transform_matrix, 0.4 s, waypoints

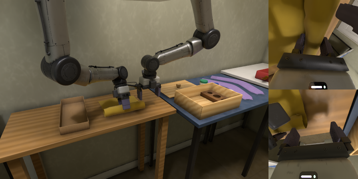R 138 -142 828, 0 0 -100, -4 -100 0, 94. L 151 -8 783, -45 1 -89, -89 2 45, 48. Base. Camera -525 254 1203, 83 -39 -41, -43 -91 0
right matrix: 0.999 -0.037 0.001 0.138 -0.037 -0.999 -0.001 -0.142 0.001 0.001 -1.000 0.828; gripper: 0.094
left matrix: -0.027 -0.892 -0.451 0.151 -1.000 0.023 0.014 -0.008 -0.002 0.451 -0.892 0.783; gripper: 0.048
base: 0.000 0.000 0.000

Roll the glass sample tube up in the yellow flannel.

left matrix: -0.027 -0.923 -0.383 0.158 -1.000 0.025 0.011 0.000 0.000 0.383 -0.924 0.796; gripper: 0.089
